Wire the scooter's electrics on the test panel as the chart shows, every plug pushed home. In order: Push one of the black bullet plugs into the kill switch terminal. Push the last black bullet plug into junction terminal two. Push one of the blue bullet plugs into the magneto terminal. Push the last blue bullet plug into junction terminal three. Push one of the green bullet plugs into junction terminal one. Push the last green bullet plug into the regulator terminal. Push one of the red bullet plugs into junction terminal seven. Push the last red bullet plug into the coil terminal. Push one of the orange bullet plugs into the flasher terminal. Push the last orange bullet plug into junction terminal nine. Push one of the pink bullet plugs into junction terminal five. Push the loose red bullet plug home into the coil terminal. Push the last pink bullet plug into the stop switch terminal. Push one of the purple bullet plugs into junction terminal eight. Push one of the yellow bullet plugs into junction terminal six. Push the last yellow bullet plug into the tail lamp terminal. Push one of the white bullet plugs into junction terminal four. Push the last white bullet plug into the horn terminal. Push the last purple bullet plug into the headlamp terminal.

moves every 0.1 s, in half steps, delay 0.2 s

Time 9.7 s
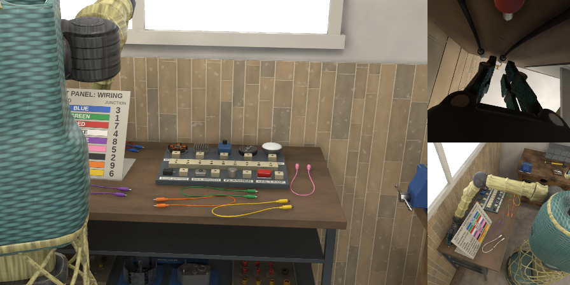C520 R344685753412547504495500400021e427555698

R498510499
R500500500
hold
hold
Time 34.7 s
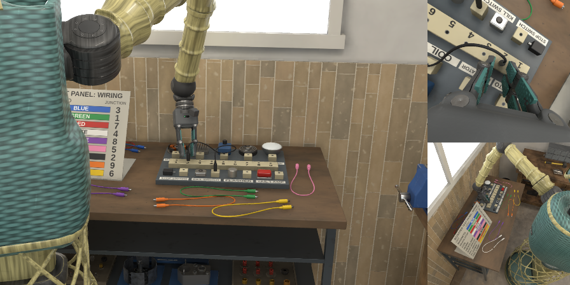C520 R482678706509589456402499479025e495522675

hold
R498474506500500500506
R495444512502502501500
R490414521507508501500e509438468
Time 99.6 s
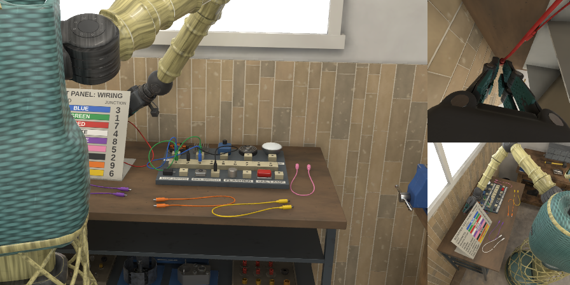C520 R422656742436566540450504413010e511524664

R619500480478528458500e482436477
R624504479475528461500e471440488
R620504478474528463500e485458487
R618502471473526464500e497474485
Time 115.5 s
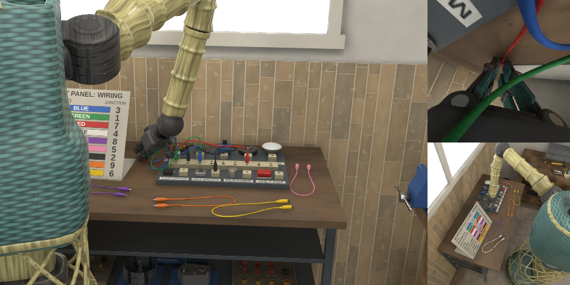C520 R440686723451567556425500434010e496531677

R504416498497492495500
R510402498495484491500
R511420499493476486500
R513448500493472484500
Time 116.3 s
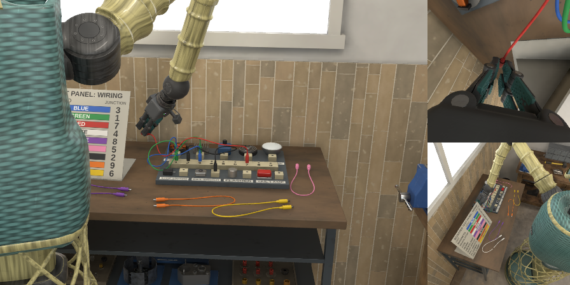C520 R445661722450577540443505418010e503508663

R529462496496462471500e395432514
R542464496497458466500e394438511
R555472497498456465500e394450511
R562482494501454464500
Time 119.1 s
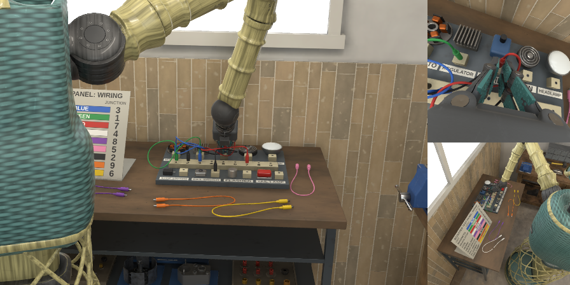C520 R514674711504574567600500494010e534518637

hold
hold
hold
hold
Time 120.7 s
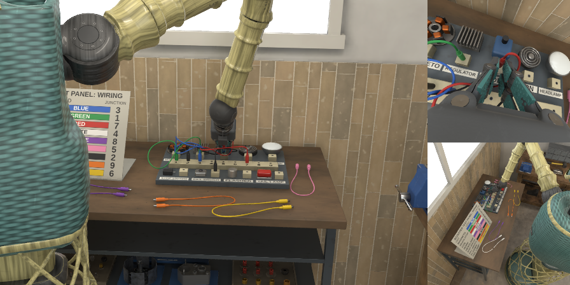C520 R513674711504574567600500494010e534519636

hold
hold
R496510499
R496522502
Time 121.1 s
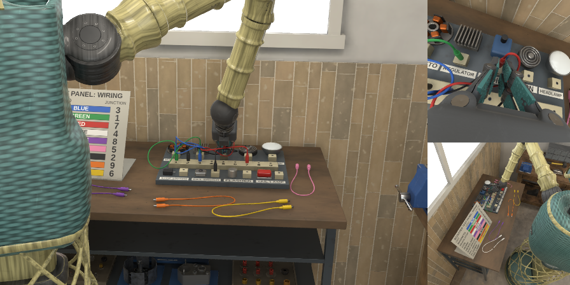C520 R514675711504575567600500494010e534519636

R496516507
R494506510
R491500511
hold
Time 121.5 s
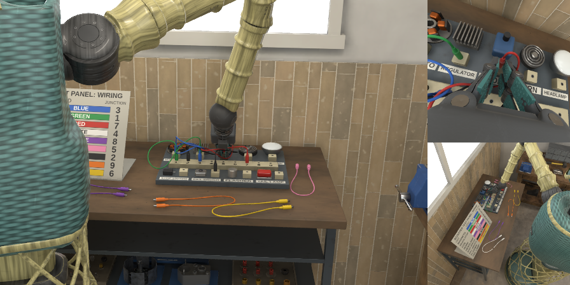C520 R513678712504575567600500494011e535522638

R497498497
R502496488
R502496488
R501498493
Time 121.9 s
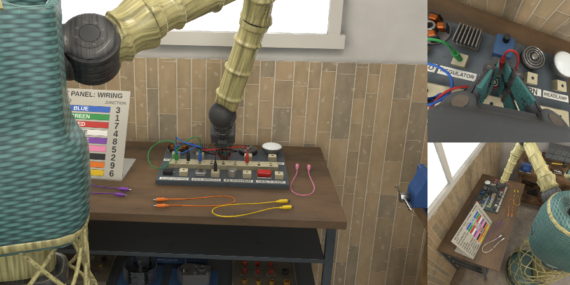C520 R513678713504574567600500494011e534522639

R501508498
R500514500
R500510500
hold
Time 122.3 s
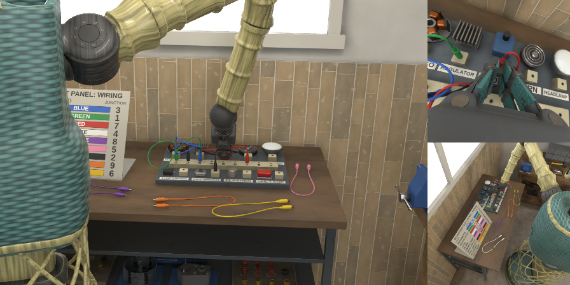C520 R513678712504574567600500494011e535522638

R500506500
hold
hold
R500510500
R500514500
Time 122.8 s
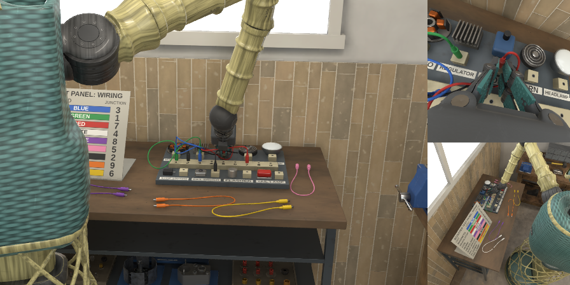C520 R513679711504574567600500494011e536524637

R501516498
R501518498
R501520498
R500518500
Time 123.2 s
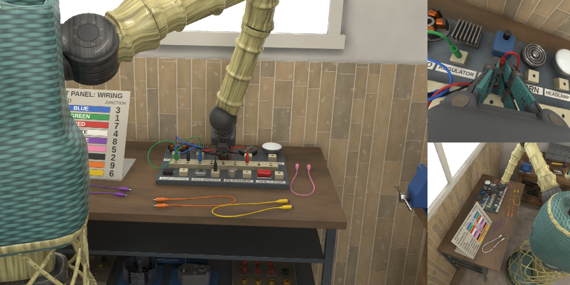C520 R513679712504573568600500494011e536525637

hold
hold
R500508500
R500502500494498501515
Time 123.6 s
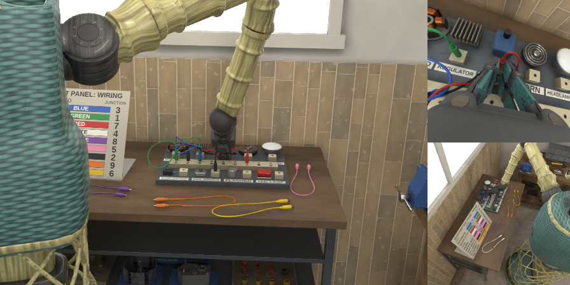C520 R513680711504573568600500494011e536526637

hold
R500500500497500500500
hold
R498492496
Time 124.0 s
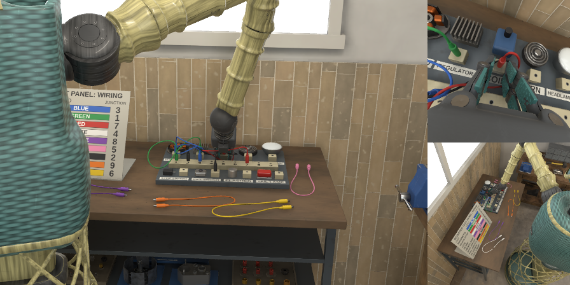C520 R513681712503574567600500495026e536525638

R497474482
R497454466
R496444458
R496442455e497444463
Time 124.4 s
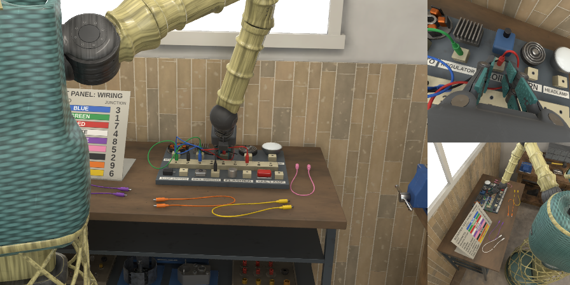C520 R513677709503575567600500495026e535522637

R495444456e495442465
R496448458e492446470
R498468475e493466481
R499490492
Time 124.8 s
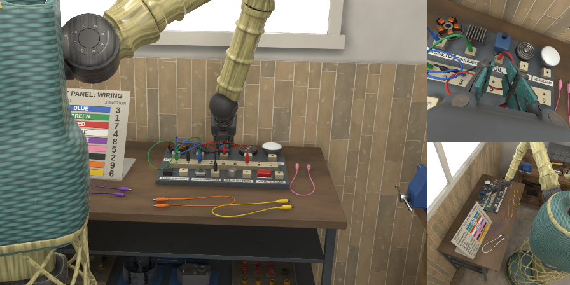C520 R513665699503574567600500495026e534510629

hold
hold
hold
hold
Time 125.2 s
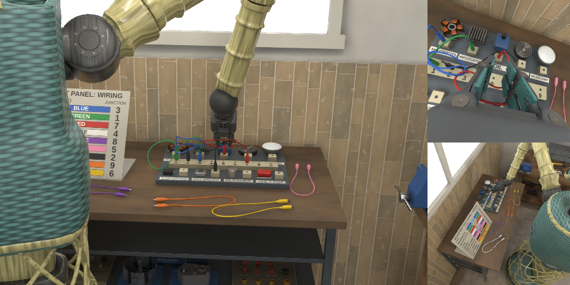C520 R513662697503574567600500495026e534505627

hold
R498498499
hold
hold
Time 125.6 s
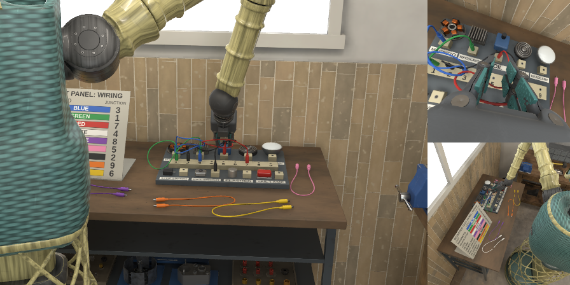C520 R513662697504574567600500495026e534506627

R499476502
R499456504
R498448509
R498448509
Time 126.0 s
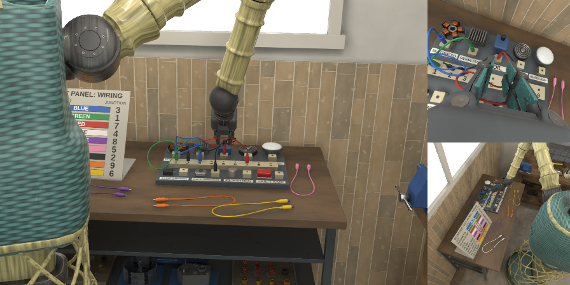C520 R513659698503574567600500495026e533504626

R498446509
R499450507
R499472504
hold
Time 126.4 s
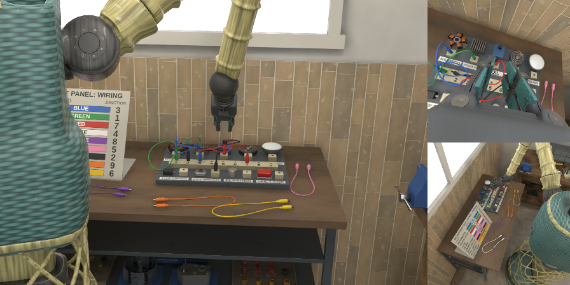C520 R513648700504574567600500494026e528493623

hold
hold
R500498500
hold
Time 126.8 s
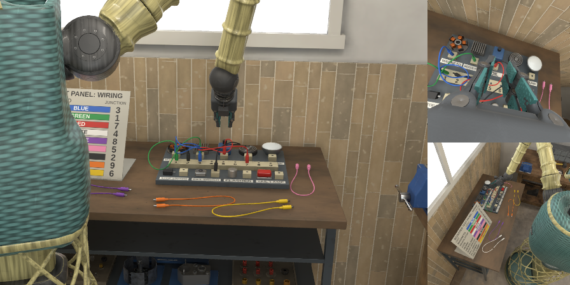C520 R513646700504575567600500494026e526490622

hold
R499498502
hold
hold
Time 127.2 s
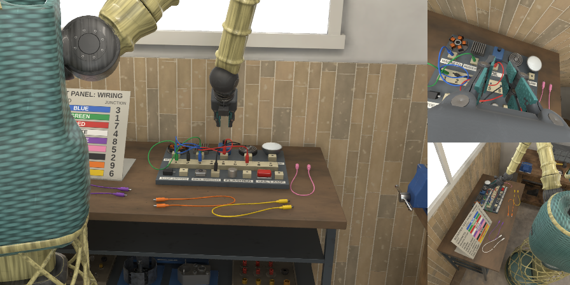C520 R513646700504575567600500494026e526490622

hold
R490484487496502499506
R481470473490508499500e459452502
R470472462480516502500e435440516
R462482452470524501500e406434541
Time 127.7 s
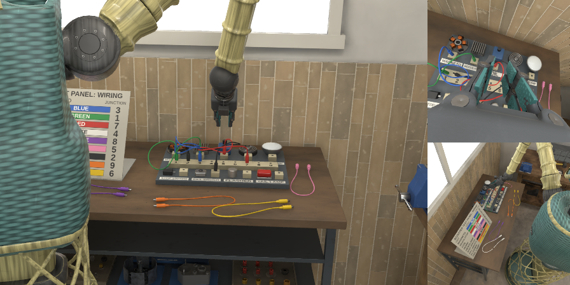C520 R512645699504575566600500494026e524488622

R456488447465530502500
R450492445462534505500
R450496438461536509500
R451496433461538512500
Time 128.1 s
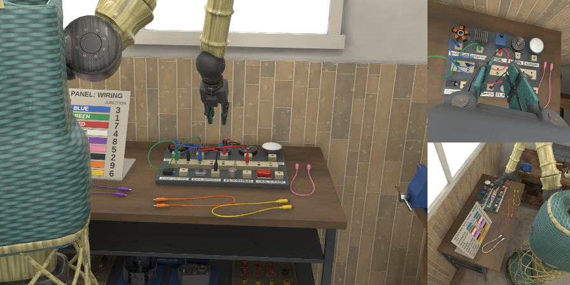C520 R506640690512586549597499477032e505474630

R457498430463540516500
R455500429466542521500
R453500429468542526500
R453500429470540530500
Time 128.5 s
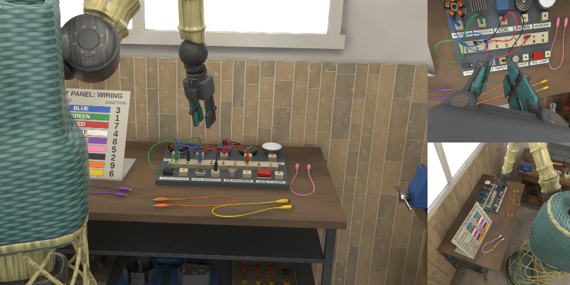C520 R495639676514597520587497451032e475465642

R458504431475538533500e509504502
R463512435476538538500e543516499
R466522441477536540500e572530498
R470532446478534542500e597546500
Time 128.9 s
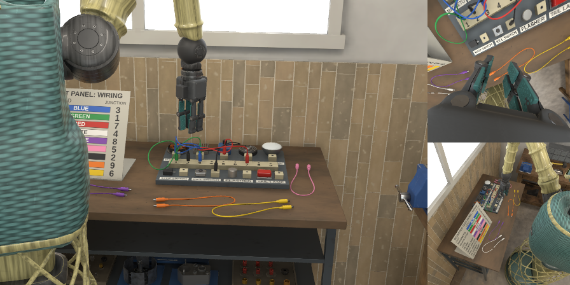C520 R485639661495600498569501428032e470464644

R474540453480532543500e612562503
R479546459480528546500e622580503
R486554467479528547500e627598504
R491558474479526547500
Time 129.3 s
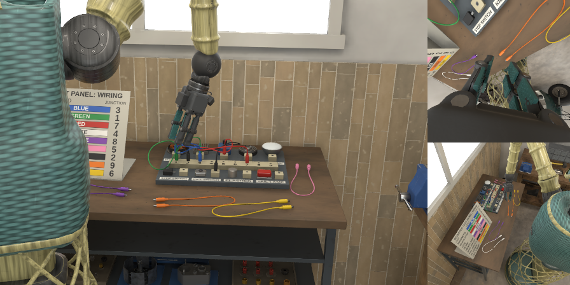C520 R478646649464592488547507412032e489473644

R495558481481524547500
R497558485483522548500
R497562487483520548500
R498570490484518547500
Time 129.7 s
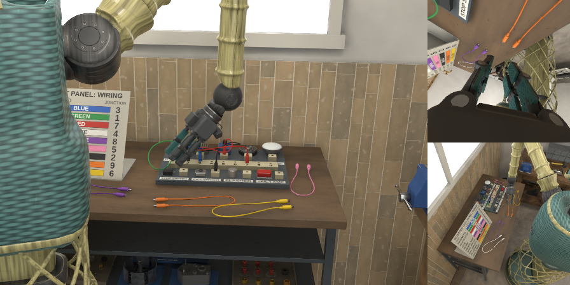C520 R476658643432571485526506404032e514496644

R499572494488514537500
R501562496495508519500
R498540499499502504500
hold
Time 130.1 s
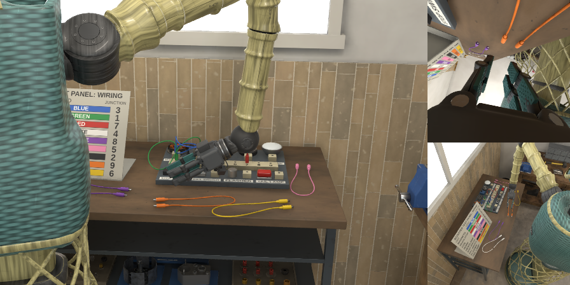C520 R476673641410543489513500401032e535528640

R493500499
hold
hold
hold
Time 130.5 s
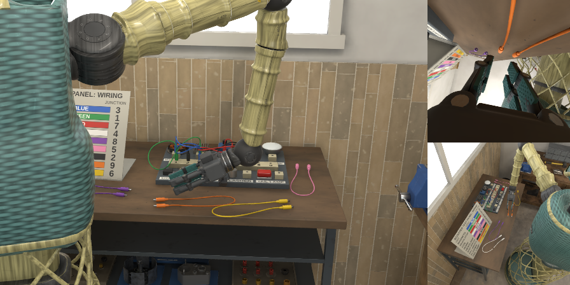C520 R477678641409540489512500401032e538534639

hold
R493502499
hold
R498504499
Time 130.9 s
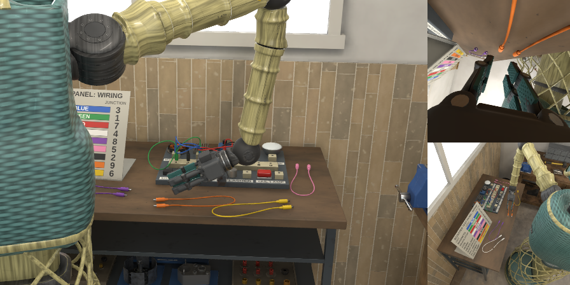C520 R476678641409541489512500401032e537533640

hold
hold
hold
R492510501
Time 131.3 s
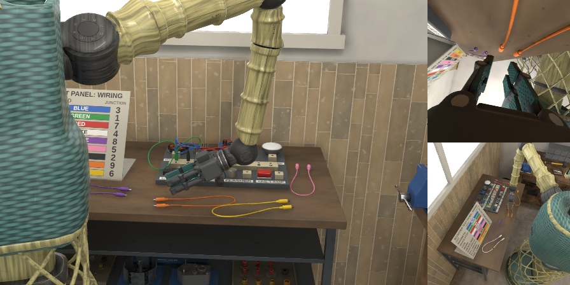C520 R474678641410541489512500401032e538535639

R472516500
R464518499500498500500
R464516499500498500490
R473520498
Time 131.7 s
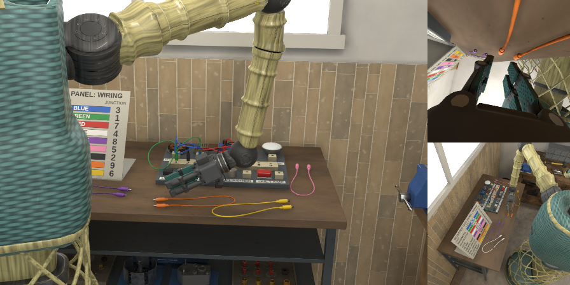C520 R473680641409541489512500401032e538537640

R483524499
R493518499
R500512500
hold
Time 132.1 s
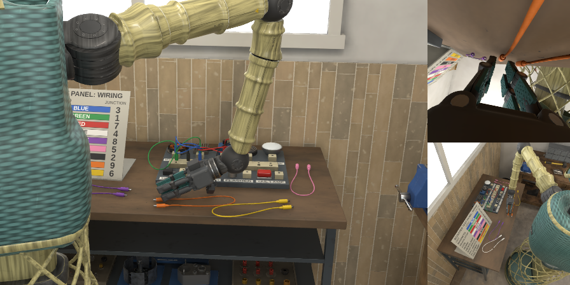C520 R467685641409540488513500401022e539543640

hold
hold
R500502500500500497478
hold
